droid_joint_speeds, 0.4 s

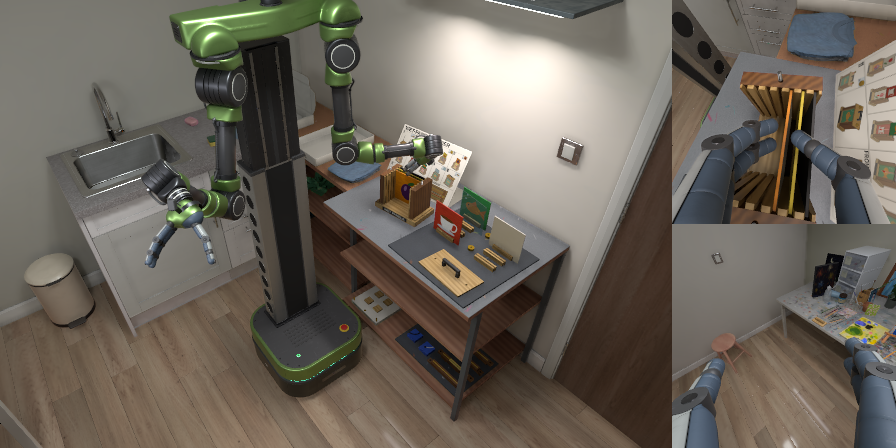R joints 56 11 132 57 -94 77, 473 -558 560, 71 -50 -50, -57 -82 0, 126, tips 0 -75 146, 12 74 147, -12 74 147. L joints 57 -6 100 -46 -88 -151, 127 530 208, -56 -22 -80, -22 97 -11, 14, tips 0 16 146, 12 -15 147, -12 -15 146. Torso joints 842. Base. Camera 1391 -717 1331, -65 43 -63, 58 81 -4

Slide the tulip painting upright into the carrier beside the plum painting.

[0.00, 0.00, 0.00, 0.00, 0.00, 0.00, 0.00, 0.000, 0.000, 0.000, 0.000, 0.000, 0.000, 0.000, 0.000, 0.000, 0.07, 0.07, 0.27, 0.16, -0.25, -0.02, 0.86, 0.000, 0.000, 0.000, 0.000, 0.000, 0.000, 0.000, 0.000, 0.000, 0.000, 0.000, 0.000, 0.000]
